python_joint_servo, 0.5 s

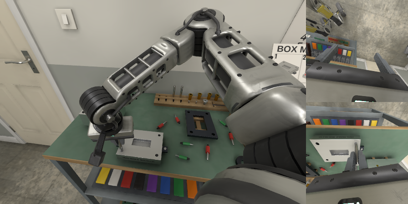R joints 112 32 -117 125 -98 76 -55, 381 -134 87, 25 -16 -95, 54 84 0, 11. L joints 136 65 -116 123 114 -94 9, 335 260 223, 0 0 -100, 72 69 0, 110. Torso joints 392. Base. Head -40 36. Camera 107 -56 441, 62 -51 -59, -64 -77 0
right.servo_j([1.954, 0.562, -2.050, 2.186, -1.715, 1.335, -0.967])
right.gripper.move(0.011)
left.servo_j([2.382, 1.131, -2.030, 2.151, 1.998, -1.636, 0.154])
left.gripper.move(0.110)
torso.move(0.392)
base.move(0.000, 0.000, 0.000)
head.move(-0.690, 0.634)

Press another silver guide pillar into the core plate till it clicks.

right.servo_j([1.915, 0.551, -2.074, 2.178, -1.764, 1.314, -0.947])
right.gripper.move(0.000)
left.servo_j([2.381, 1.128, -2.030, 2.147, 1.999, -1.636, 0.152])
